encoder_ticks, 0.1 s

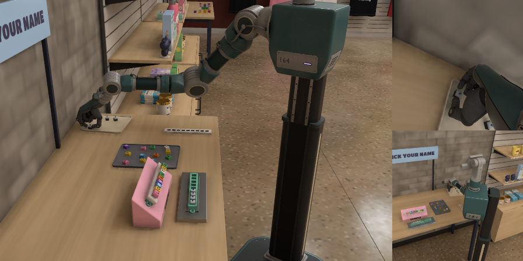R joints -5 40 43 68 14 -60 29, 310 -735 6, -1 0 -100, 31 -95 0, 10, tips 18 29 107, 17 65 108, 6 43 74, -10 40 66, -21 39 60. Torso joints 774. Base. Camera 1329 456 678, -76 -51 -41, -56 83 2
1990,2503,2540,2819,2212,1363,2379,10,18,29,107,17,65,108,6,43,74,-10,40,66,-21,39,60,774,0,0,2048

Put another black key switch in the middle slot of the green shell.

1993,2504,2539,2818,2207,1361,2385,3,18,34,107,19,59,108,6,44,73,-10,41,65,-21,40,59,774,0,0,2048
